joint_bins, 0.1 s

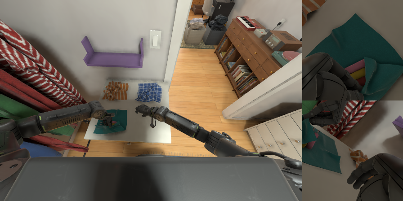R joints 23 20 -62 89 40 -26 -13, 434 88 887, 16 30 -94, 44 83 34, 30, tips 13 18 104, 18 61 105, 3 61 105, -11 61 103, -23 62 91. L joints 44 63 -84 108 54 -62 58, 352 284 882, -56 -5 -82, -82 -7 57, 0, tips 13 -32 106, 18 -41 105, 4 -41 107, -11 -38 102, -23 -40 92. Torso joints 887. Base. Head 0 57. Camera 131 18 1546, 53 -1 -85, 0 -100 1

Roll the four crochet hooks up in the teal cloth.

128 128 128 128 128 128 128 97 128 128 128 128 128 128 128 128 128 128 128 128 128 128 128 124 133 128 137 116 130 137 0 128 128 128 128 128 128 128 128 128 128 128 128 128 128 128 128 128 128 128 128 128
